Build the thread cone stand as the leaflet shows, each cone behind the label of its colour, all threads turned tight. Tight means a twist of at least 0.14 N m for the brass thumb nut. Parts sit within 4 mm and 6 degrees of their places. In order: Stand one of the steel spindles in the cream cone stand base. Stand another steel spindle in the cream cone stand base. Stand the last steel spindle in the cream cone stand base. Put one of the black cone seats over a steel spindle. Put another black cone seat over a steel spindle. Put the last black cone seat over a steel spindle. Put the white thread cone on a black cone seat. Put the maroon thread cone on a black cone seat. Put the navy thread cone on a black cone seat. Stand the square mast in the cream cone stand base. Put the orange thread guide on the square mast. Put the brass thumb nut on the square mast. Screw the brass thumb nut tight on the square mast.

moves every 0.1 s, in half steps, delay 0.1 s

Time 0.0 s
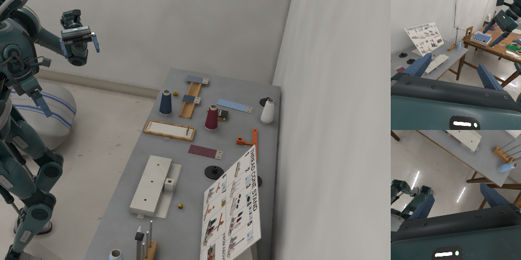C537 R395730573541591496550474417110e326710525 L411720655537523410407512465110e387771744

hold
Le500486523
Le500460556
L500498500e499442573
Le495434572
Le492432565
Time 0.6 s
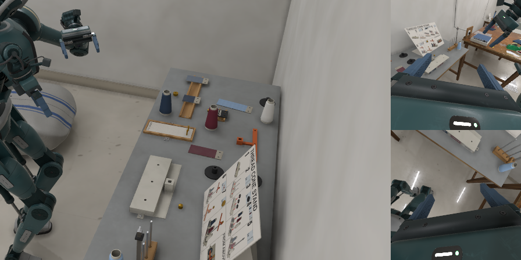C537 R395730573541591496550474417110e326711525 L411720655537523410407512465110e387764754

L498500499e492430559
Le489430553
Le488430544
Le488430539
L500498500e488430531
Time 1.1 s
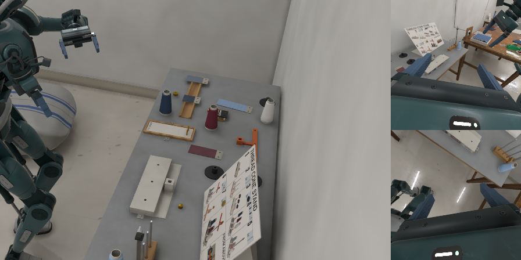C537 R395730573541591496550474417110e326710525 L411721654537523410407511465110e385745769

L500498500e489444524
Le494474511
hold
hold
hold
B503501497
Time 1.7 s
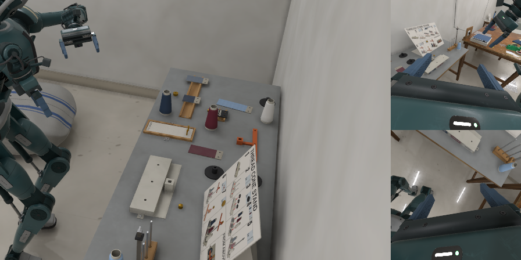C537 R395730573541591496550474417110e326710525 L411720655537523410407511465110e383734774

B510505489
B519510478
B529515467
B538519457
B546522448
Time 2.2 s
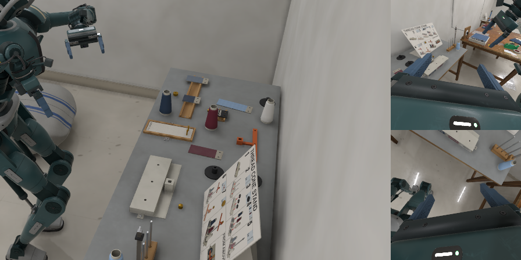C537 R397730573541591494545474415110e325710530 L418720654531523408405512471110e397734774

B552524441
B557526436
B559527433
B562527431
B561527432
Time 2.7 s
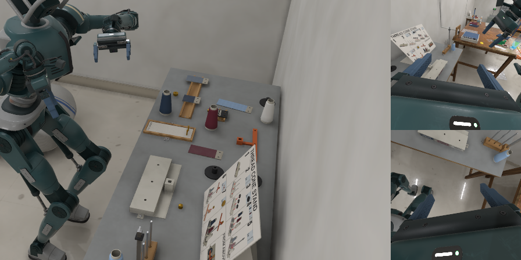C537 R405730574538591485525474407110e325710547 L443720647510523403401512493110e450734769

B559527434
B555525437
B550523443
B543520451
B535517460
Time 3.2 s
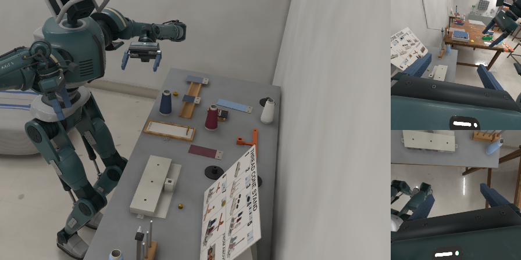C537 R414730571533591476502474403110e330710565 L468720633486523404402511517110e504734751

B526513470
B516508480
B507503491
hold
hold
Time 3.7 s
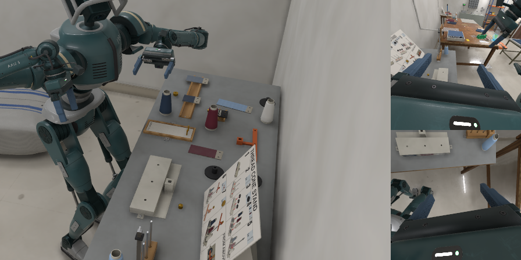C537 R417730569530591473492474404110e333710571 L477720626477523406404511527110e524734739

hold
hold
hold
hold
R523504480502506497460 L522504517506498499500
R548512459505514494460 L547508534511494499500
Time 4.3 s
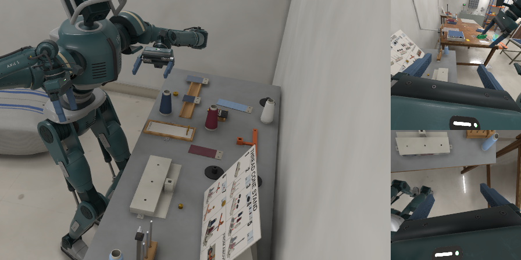C537 R417730569531591473492474404110e333710571 L477720626477523406404511526110e524734739

R564522444506520492460 L568514546516492500500
R573530435505522491460 L578520553518492499500
R577538434504522488460 L581526558518490499500
R577542434504522488460 L581528558520490500500
R575544434503522490465 L580528560520490500500
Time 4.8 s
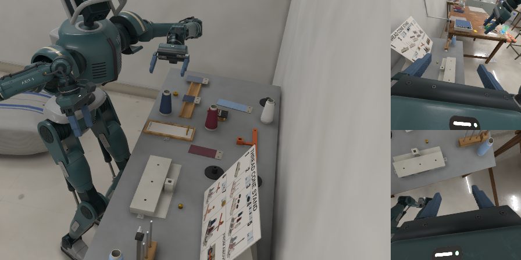C537 R433736555533590472474480405069e348717557 L494725639484537408403509521110e517730758

R575546434501522488500 L580528560520490500500
R575548434501524488500 L581530558520490500500
R575548434501524488500 L583530560522490502500
R576546435500524487500 L580530560523490503500
R575546434500524487500 L580530560523490503500
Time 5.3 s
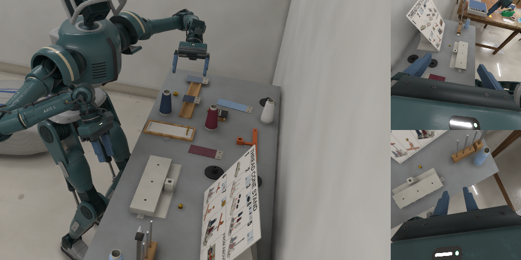C537 R454748537536588468454487412034e367733549 L516733655491553416401504513110e508728771

R576546432500524487500 L578536559523490503500
R575546434498524486500 L572542554522490502500
R575546434497524485500 L552546538516492502500
R573548433497524485500 L532542525512494501500
R570552436497524488500 L515528510
